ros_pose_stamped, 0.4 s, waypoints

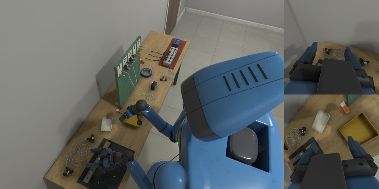R 479 -216 907, 50 0 -87, -42 -87 -24, 94. L 536 150 951, 93 31 -21, 28 -94 -17, 84. Base. Camera 131 421 2044, 22 -59 -78, -93 -38 3
right_pose: {position: {x: 0.4787, y: -0.2158, z: 0.9074}, orientation: {x: -0.936, y: 0.242, z: -0.248, w: 0.065}}
right_gripper: {position: 0.0940}
left_pose: {position: {x: 0.5362, y: 0.1497, z: 0.9508}, orientation: {x: -0.777, y: -0.058, z: -0.608, w: 0.156}}
left_gripper: {position: 0.0839}
base: {forward: 0.0000, left: 0.0000, turn_left: 0.000}

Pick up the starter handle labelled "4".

right_pose: {position: {x: 0.4789, y: -0.2160, z: 0.9072}, orientation: {x: -0.936, y: 0.242, z: -0.248, w: 0.064}}
left_pose: {position: {x: 0.6043, y: 0.1683, z: 0.9156}, orientation: {x: -0.896, y: 0.050, z: -0.420, w: 0.137}}
